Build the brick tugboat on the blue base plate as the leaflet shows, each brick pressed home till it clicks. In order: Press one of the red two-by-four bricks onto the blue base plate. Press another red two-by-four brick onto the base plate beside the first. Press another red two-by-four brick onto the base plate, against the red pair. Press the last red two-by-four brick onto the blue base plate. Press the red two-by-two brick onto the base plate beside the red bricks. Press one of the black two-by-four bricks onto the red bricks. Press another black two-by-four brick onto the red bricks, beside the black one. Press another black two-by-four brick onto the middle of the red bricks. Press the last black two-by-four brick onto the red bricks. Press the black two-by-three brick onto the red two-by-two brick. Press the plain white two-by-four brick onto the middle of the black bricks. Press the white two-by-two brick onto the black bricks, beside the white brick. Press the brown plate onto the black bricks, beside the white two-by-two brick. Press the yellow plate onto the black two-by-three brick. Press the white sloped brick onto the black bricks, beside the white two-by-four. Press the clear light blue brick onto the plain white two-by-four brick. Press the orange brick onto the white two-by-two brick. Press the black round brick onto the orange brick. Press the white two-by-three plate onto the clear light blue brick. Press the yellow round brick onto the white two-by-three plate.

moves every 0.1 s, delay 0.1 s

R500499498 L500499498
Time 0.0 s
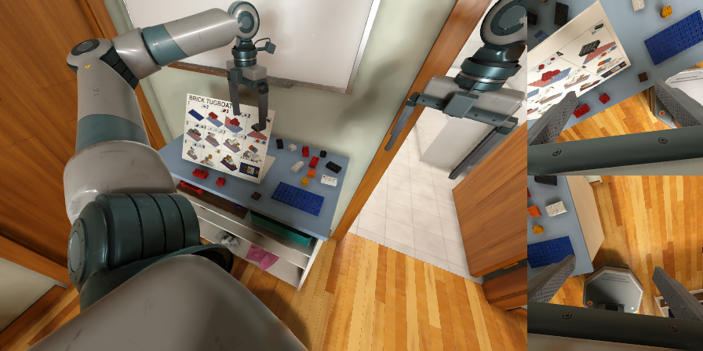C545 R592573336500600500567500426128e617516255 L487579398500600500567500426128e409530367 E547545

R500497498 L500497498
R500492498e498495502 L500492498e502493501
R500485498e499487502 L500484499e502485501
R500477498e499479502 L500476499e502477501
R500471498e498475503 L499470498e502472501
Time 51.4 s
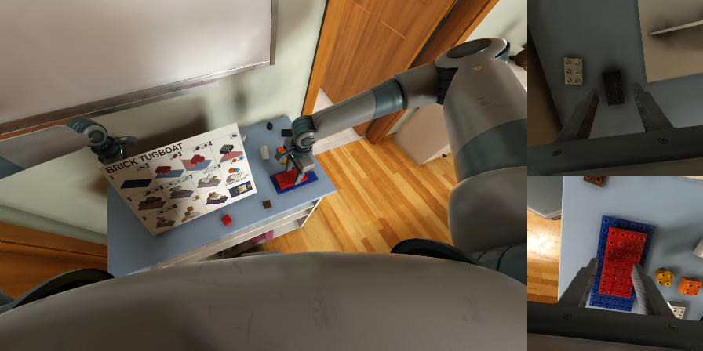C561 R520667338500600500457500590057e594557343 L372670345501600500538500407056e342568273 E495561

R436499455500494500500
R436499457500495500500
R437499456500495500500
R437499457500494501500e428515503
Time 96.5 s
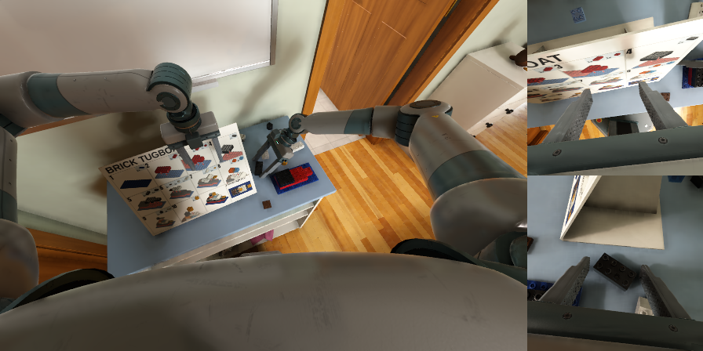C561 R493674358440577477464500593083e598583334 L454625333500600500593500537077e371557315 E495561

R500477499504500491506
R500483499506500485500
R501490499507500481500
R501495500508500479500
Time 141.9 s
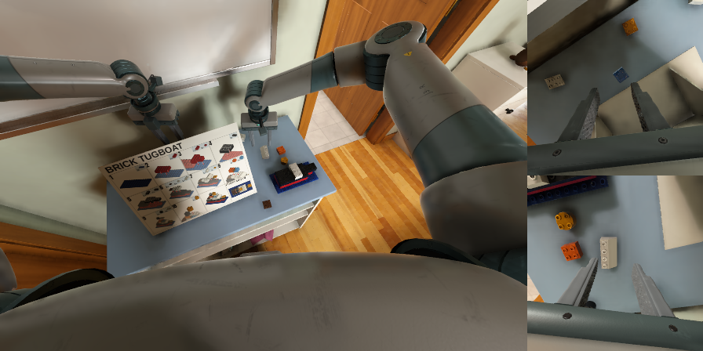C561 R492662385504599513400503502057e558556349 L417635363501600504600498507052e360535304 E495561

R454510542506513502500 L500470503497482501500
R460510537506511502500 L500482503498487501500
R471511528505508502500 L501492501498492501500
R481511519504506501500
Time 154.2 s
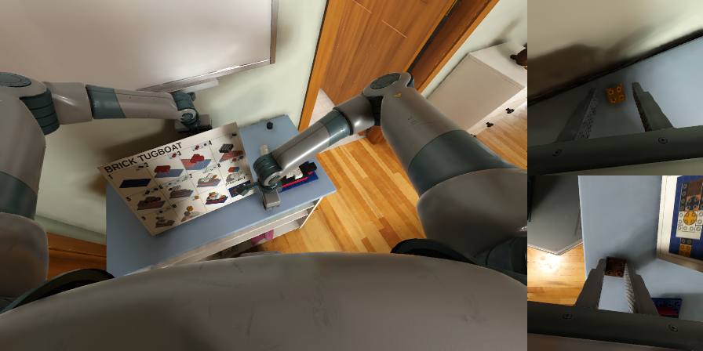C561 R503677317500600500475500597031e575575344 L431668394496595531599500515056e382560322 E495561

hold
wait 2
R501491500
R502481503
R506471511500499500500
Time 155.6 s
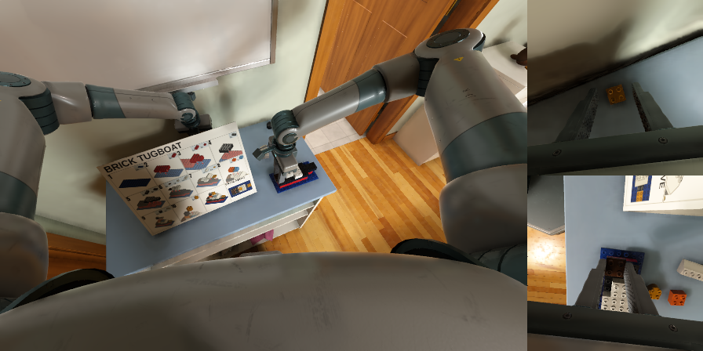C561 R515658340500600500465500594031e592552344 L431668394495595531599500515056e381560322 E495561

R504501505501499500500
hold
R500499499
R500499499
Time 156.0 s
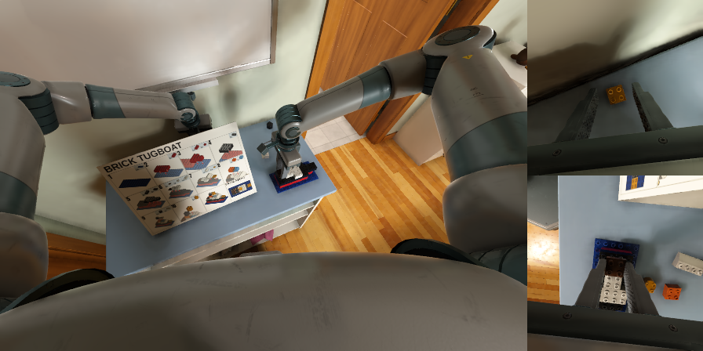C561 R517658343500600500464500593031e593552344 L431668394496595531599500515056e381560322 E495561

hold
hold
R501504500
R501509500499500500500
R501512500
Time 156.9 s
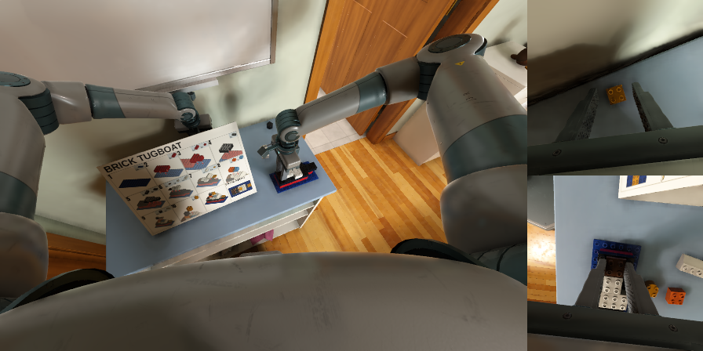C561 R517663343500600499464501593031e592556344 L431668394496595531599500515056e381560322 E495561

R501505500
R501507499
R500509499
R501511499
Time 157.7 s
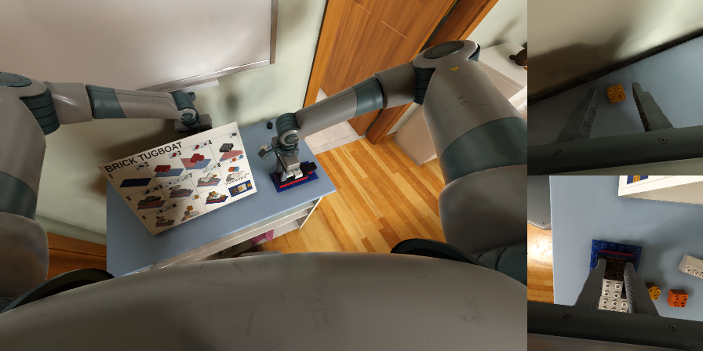C561 R517666344500600500464500593031e592558345 L431668395496595531599500515056e382560323 E495561

R501506499
R501501499
R500500499
R500500499500500500514
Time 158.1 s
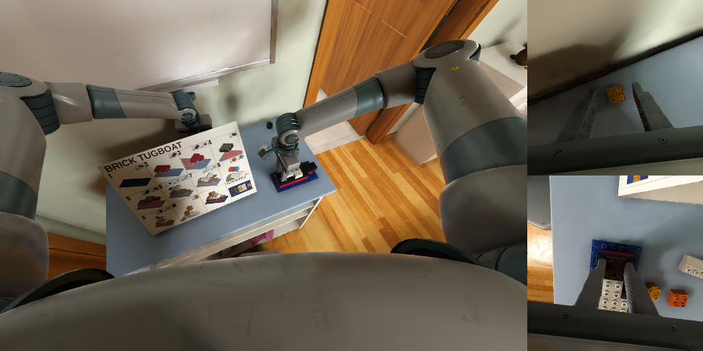C561 R517665343500600500464500593031e592558344 L431668394496595531599500515056e382560323 E495561

hold
hold
hold
R501499498
R501494498
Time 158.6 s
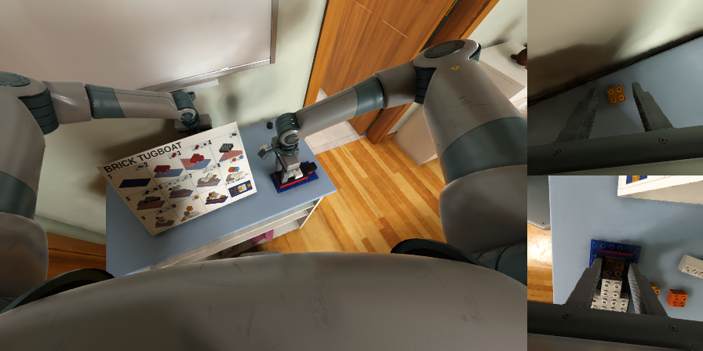C561 R517665343500600500464500593045e592558343 L431668394496595531599500515056e381560322 E495561

R501490498
R500489499
hold
hold
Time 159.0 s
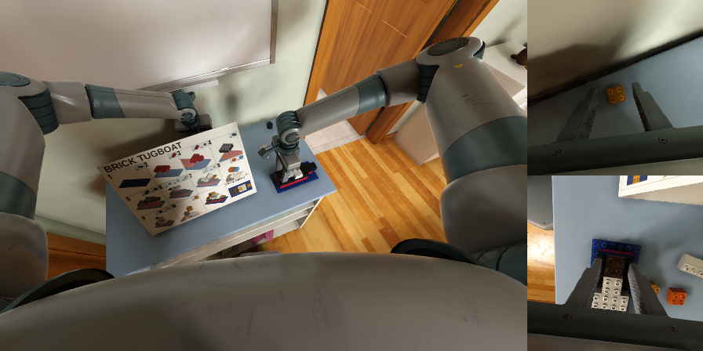C561 R517663343500600500464500593045e593556343 L431668394496595531599500515056e381560322 E495561

hold
R500500500500500500467
hold
hold
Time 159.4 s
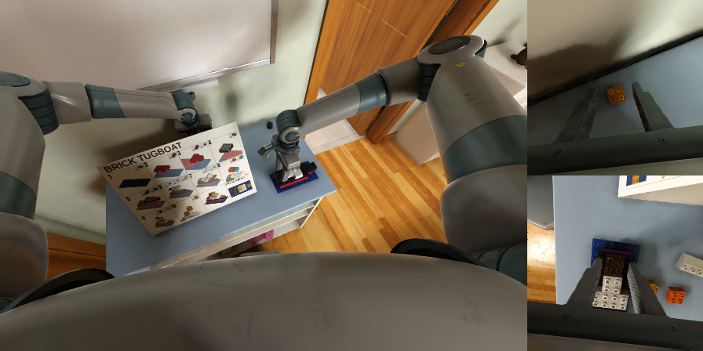C561 R517663343500600500464500593012e593556343 L431668394496595531599500515056e381560322 E495561

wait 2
R501501499
R501503499
R501506499
R500508499
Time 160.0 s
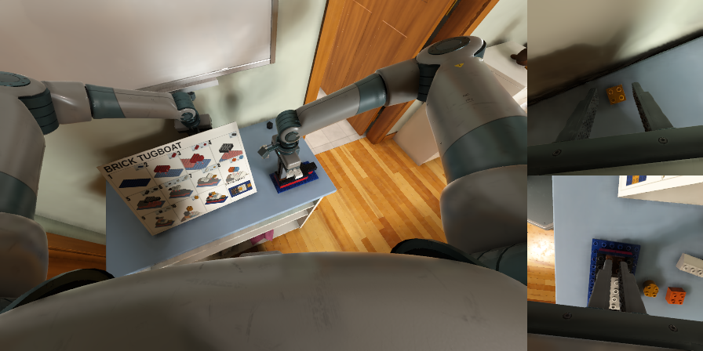C561 R517664343500600500464500593012e593557343 L431668394496595531599500515056e381560322 E495561

R500510499
R500514499
R500515499
hold
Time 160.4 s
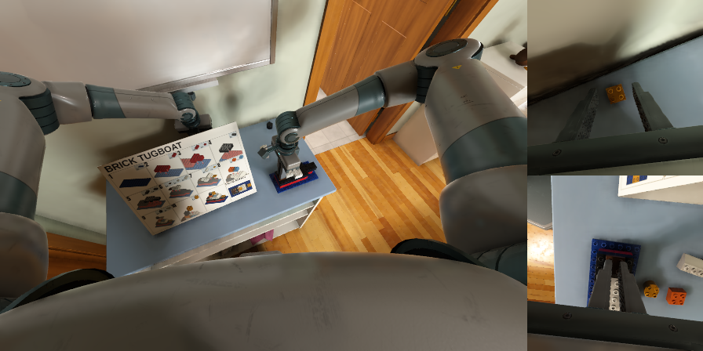C561 R517664344500600500464500593012e592558344 L431668395495595531599500515056e381560323 E495561

hold
hold
hold
R501508499e496501501 L500506500
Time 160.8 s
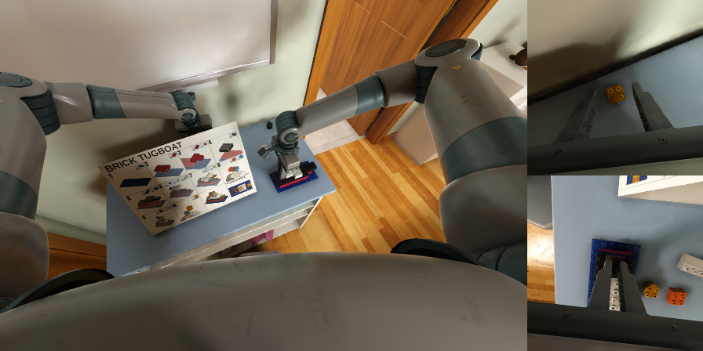C561 R517664344500600500464500593012e592558345 L431668395496595531599500515056e382560324 E495561

R501502499e498497501 L500512500
R501500499e500499500 L500518499
Re499500500 L500517499
L501514498500501500500
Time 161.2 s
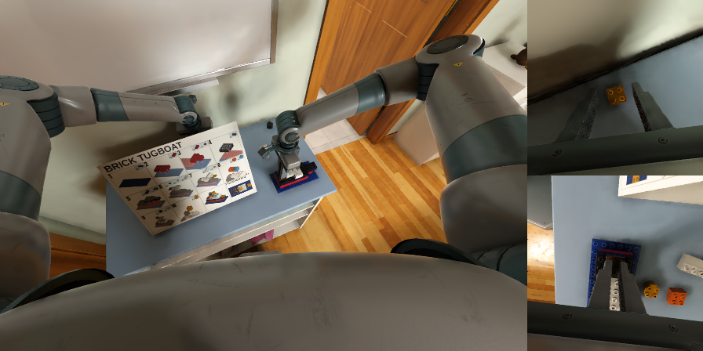C561 R517664343500600500464500593012e592556343 L431673394495595530599500515056e383563322 E495561

L501509498
hold
L500502499
hold
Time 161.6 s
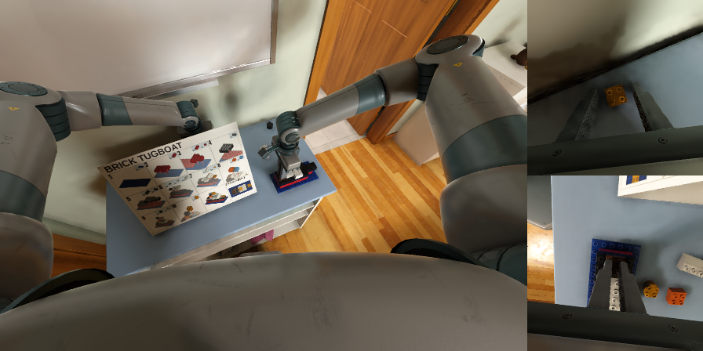C561 R517664343500600500464500593012e592556344 L431676394496595531599500514056e383565323 E495561

L500500499500500500460
L500499499500500500460
L500499499500500500460
L501499499500500500490
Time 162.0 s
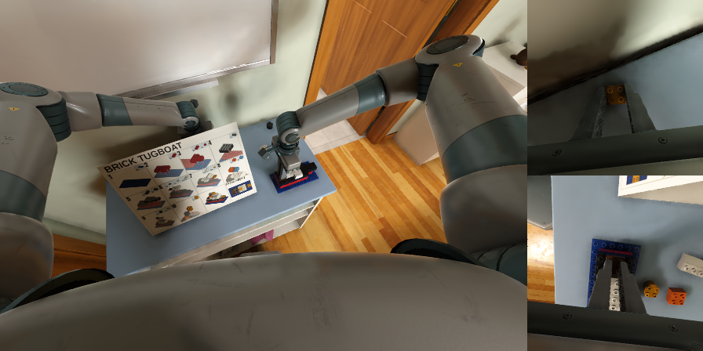C561 R517664343500600500464500593012e592556344 L431676394496595530599500514031e383565323 E495561

R500500499 L501499499500500500490
L501499499500500500490
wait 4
R502491501 L502490500e503495503
R505482506 L506482501501501501500e503489504
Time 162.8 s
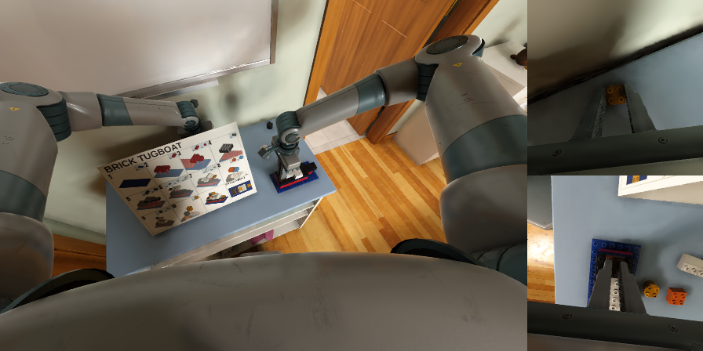C561 R518663343500600500464500593012e592556343 L431675394496595530599500514031e384565323 E495561

R512474520 L519479504501505501500e511488509
R521472533 L533484506501510502500e520493513
R530474549 L546491510501513503500e531498517
R536478559 L554496512501515503500e541502521
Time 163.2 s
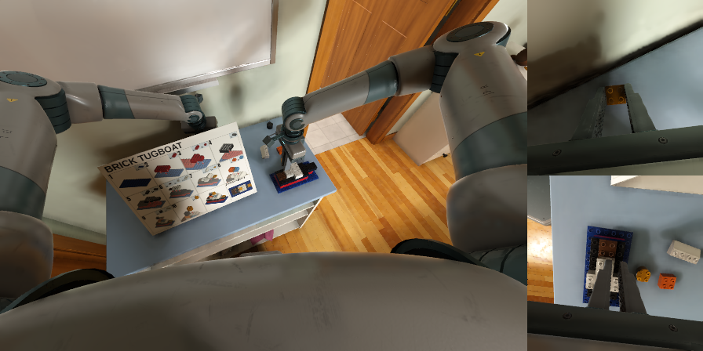C561 R525654356500600500464500593012e598548342 L442670397497595532600502502031e389561326 E495561

R540481565 L559498514500515503500
R541483566 L561498514499515503500
R541484566 L562498514497513502500
R541484566 L562498514496512501500e558510517
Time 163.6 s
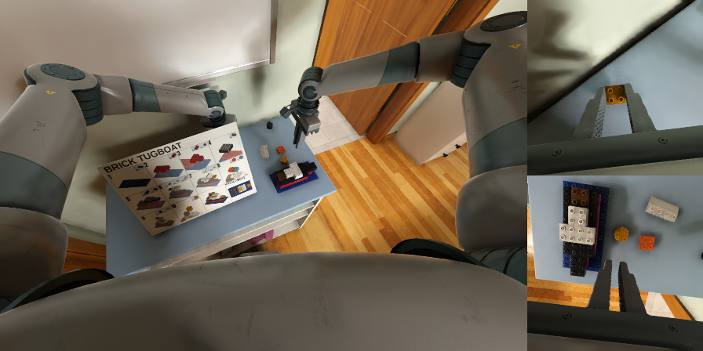C561 R537649376500600499464501593012e605545339 L460670401499595531599505487031e405562333 E495561

R540484566 L564498514495510501500e563511514
R540485565 L565498512495510500500e566513512
R536487560 L568498507496509500500e566514508
R532491553 L570499501498509498500e560514504
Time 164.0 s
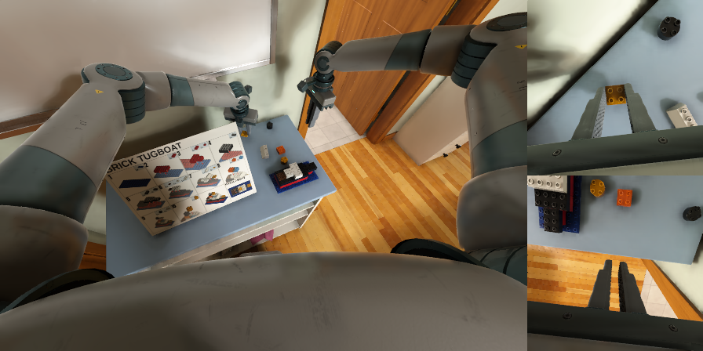C561 R552644401499600499464501593012e604546339 L486670406502597524596504473031e426566337 E495561

R524497540 L571500492501509497500e551513501
R516501528 L568501486503509496500e542511499
R508502515 L562502482505508496500e534510498
L553505482505507496500e528510497
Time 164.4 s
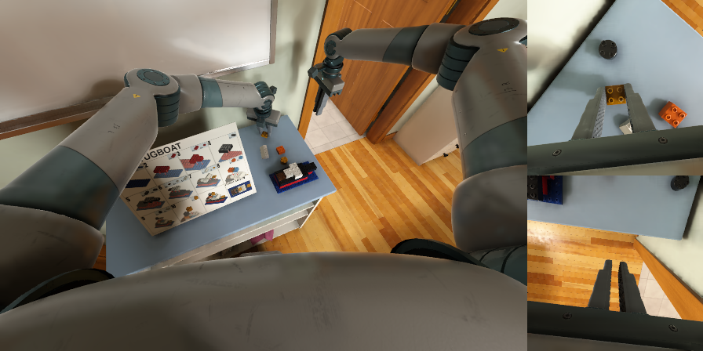C561 R558644411499600499464501593012e599549341 L509671402508596526593502464031e441569337 E495561

L539509485504505496500e522512497
L526511490
L513511494501502498500
L504509497
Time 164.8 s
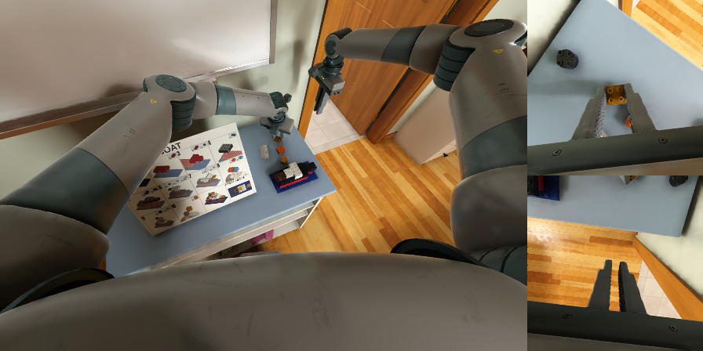C561 R558644411500600500464500593012e599549341 L518674399512595528592500460031e447572336 E495561

L500507498
L499504498
L499502499
hold
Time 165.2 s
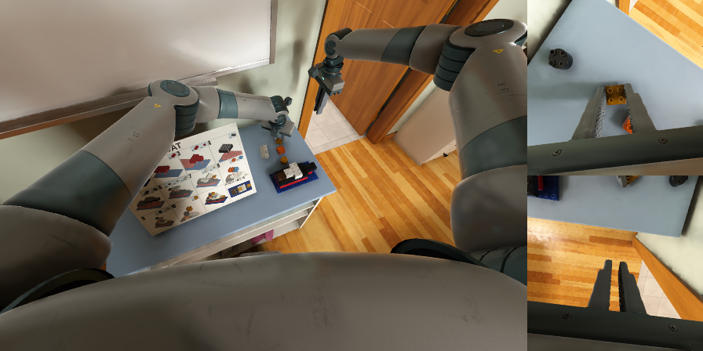C561 R558644411500600500464500593012e599549341 L518676398513595528592500460031e447573336 E495561

hold
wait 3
R498498498
R497498498
hold
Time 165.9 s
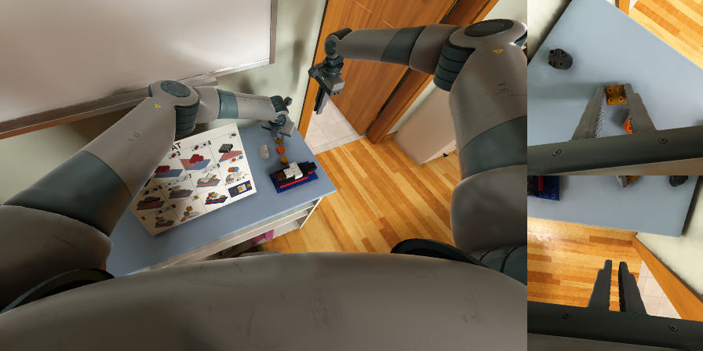C561 R558644411500600500464500593012e599549341 L518677399513595528592500460031e447574336 E495561

hold
hold
L499499499500500501514
hold
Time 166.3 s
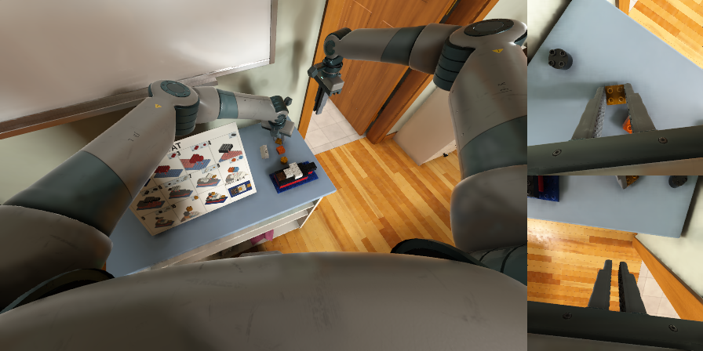C561 R558644411500600500464500593012e599549341 L518677399512595528592500460045e447574336 E495561

hold
hold
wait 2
L499497498
L498489498
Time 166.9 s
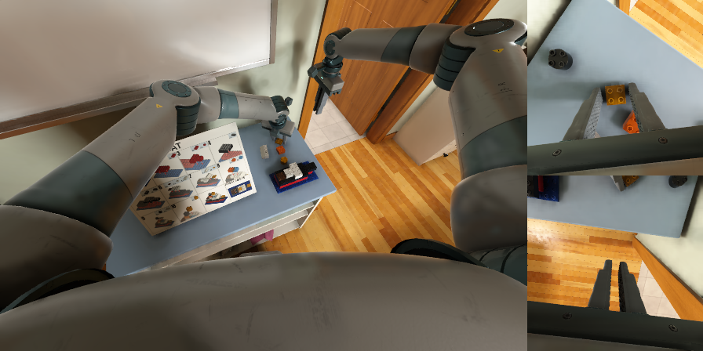C561 R557644411500600500464500593012e599548341 L518677398512595528592501460045e448573336 E495561

R499499499500499500500 L494478497500500500511
R494502497500497500500 L486464494499501501500
R487505494500493500540 L476455490497502503500e472466507
R477510490500488500540 L464447486495502504500e464459507
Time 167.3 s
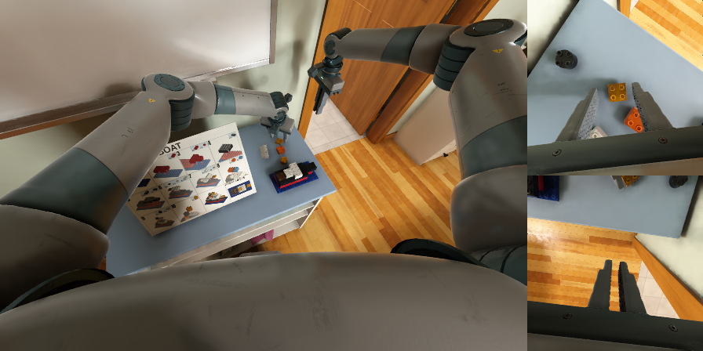C561 R556645410500600500461500592013e598549341 L515667397511596527591501459056e441566338 E495561

R470514487500484500540 L456444483494503505500e460456505
R462519484500480500512 L451445481493504505500e457459502
R457522482501477500500 L448449480493505505500
R454524482501474500500 L443454479493505504500
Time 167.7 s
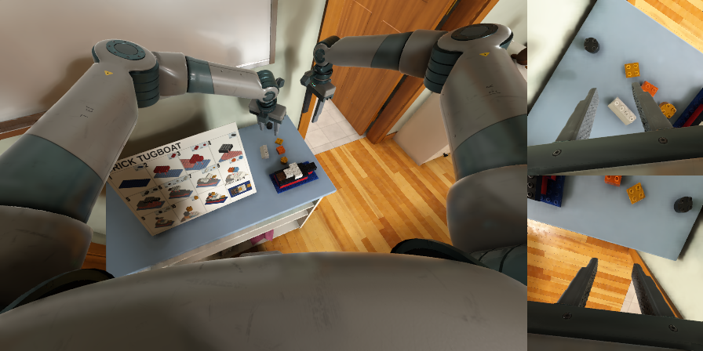C561 R546650407500600499445500583057e593552343 L501650392507597522590504456056e426550339 E495561

R452524481500474500500e470516508 L439458478494506504500e446466490
R453524482500474500500e467516508 L433464476494507504500e444471486
R453524481500475500500e467516507 L431470475494507503500e443476483
R458524482500477500500 L432478475494507503500e445483480
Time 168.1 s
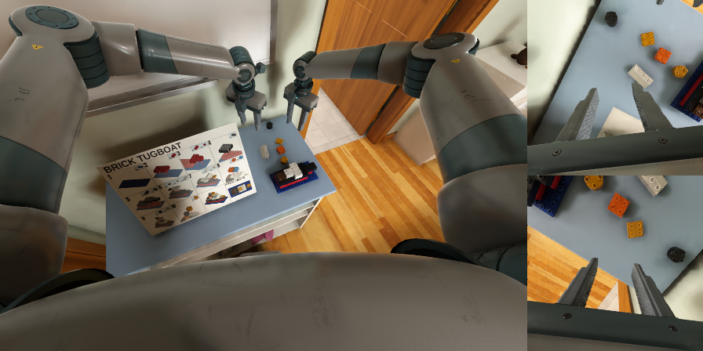C561 R529660400500600499419500559057e584557346 L478635384504599514585504448056e406539334 E495561

R464522485501480500500 L436484477495507502500
R474520489501485500500 L437491476495508502500
R483517492500490500500 L436496476495508502500
R491510496 L435502475495509501500e451502472
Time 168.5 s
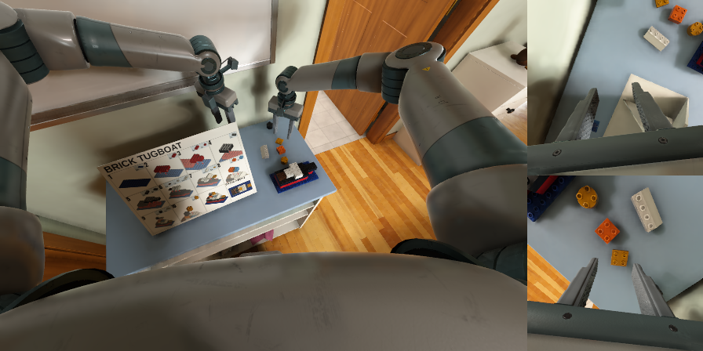C561 R519667396501600500410500543057e577562347 L459631378503600509581503441056e387536326 E495561

L436507475496509501500e453503470
L441513477497509501500e459507472
L447518479497509501500e466511475
L456523482497510501500e474514480
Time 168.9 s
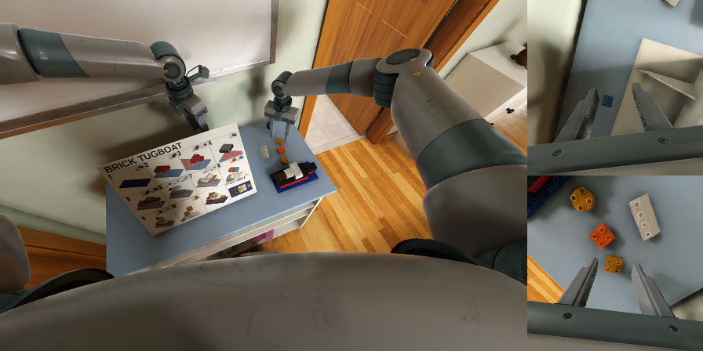C561 R518669396501600500408501540057e576563347 L437635370503600505574501433056e372538316 E495561

L463527485497510501500e481517485
L470530488498510501500e489517491
L477531490499510501500
L485534491499511501500
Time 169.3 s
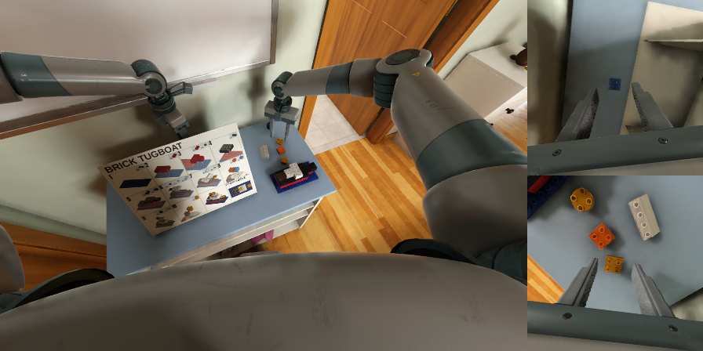C561 R518668396501600500409501540057e576563347 L423645365502600501564499423056e366542311 E495561

L491535493499512502500
L496540494500513502500
L500543495500513502500
L501539496500510501500e510521508
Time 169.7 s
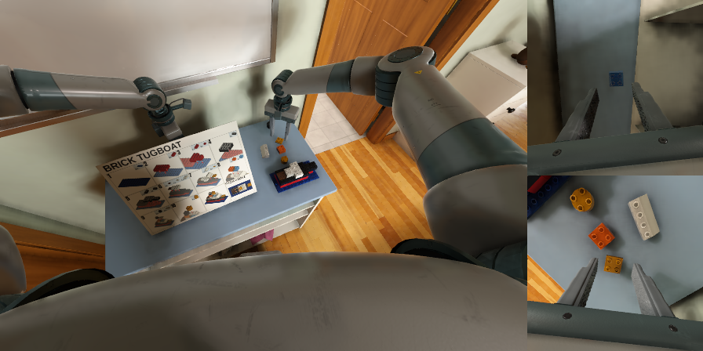C561 R518668396500600500409501540057e576562347 L421658363500600500552500415056e366549311 E495561

L502530497500507501500
L501518498
hold
hold
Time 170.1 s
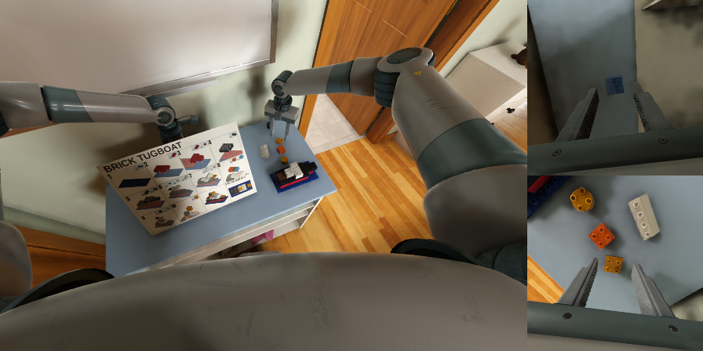C561 R518669396500600500409501540057e576563347 L421667362500600500547500411056e369554313 E495561

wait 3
R502499499
hold
hold
R502499499
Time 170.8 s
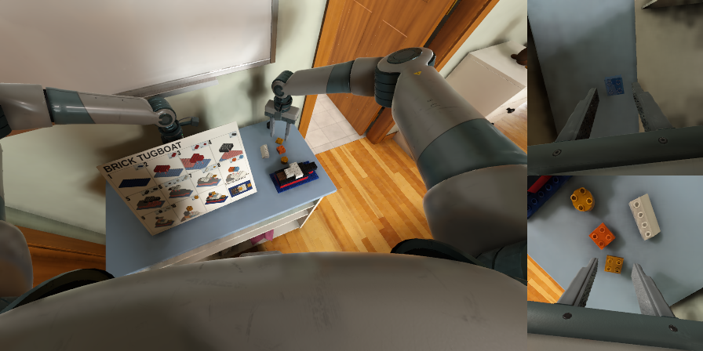C561 R518668396500600500409501540057e576563347 L421667362500600500547500412056e369554313 E495561

hold
R501499499
hold
R501502499
R502508500501502501500
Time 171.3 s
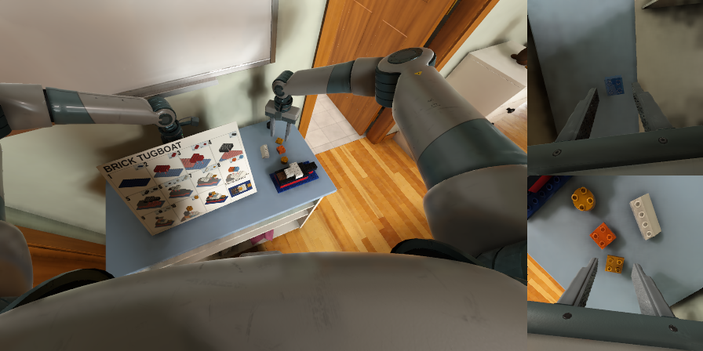C561 R518669396500600500409501540057e577563347 L421667362500600500547500412056e369554313 E495561

R502515501501503501500
R502518501
R501517500
R500513499e489510500
